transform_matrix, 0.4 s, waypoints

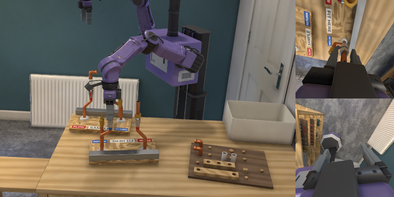R 421 -409 423, 0 0 -100, 0 -100 0, 94. L 602 433 207, 0 0 -100, 41 91 0, 38. Base. Camera 1100 1671 878, -44 -80 -41, -89 46 4
right matrix: 1.000 0.000 0.000 0.421 0.000 -1.000 0.000 -0.409 0.000 0.000 -1.000 0.423; gripper: 0.094
left matrix: -0.912 0.411 -0.004 0.602 0.411 0.912 -0.002 0.433 0.003 -0.003 -1.000 0.207; gripper: 0.038
base: 0.000 0.000 0.000

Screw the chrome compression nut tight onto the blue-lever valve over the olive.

right matrix: 1.000 0.000 0.000 0.421 0.000 -1.000 0.001 -0.409 0.000 -0.001 -1.000 0.423
left matrix: -0.912 0.411 -0.004 0.601 0.411 0.912 -0.002 0.433 0.003 -0.003 -1.000 0.207; gripper: 0.000
